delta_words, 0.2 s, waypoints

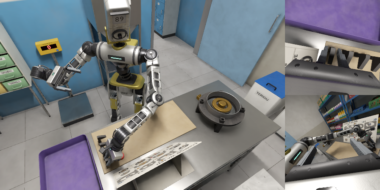R -366 544 647, 97 10 -20, -22 28 -93, 110. L -196 865 354, -45 86 -23, -45 0 89, 30. Base. Camera 946, 0 71 70, 100 1 0

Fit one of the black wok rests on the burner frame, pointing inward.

L close 30 B500500500
